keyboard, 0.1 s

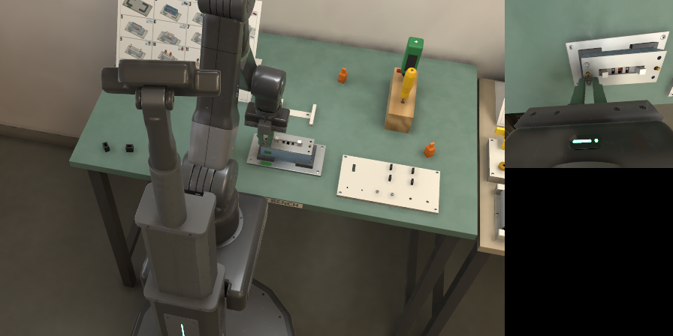R 60 1360 1104, -2 100 1, 98 2 -22, 14. Base. Camera 1432, 1 80 60, 100 -2 0

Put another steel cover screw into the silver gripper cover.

> r4
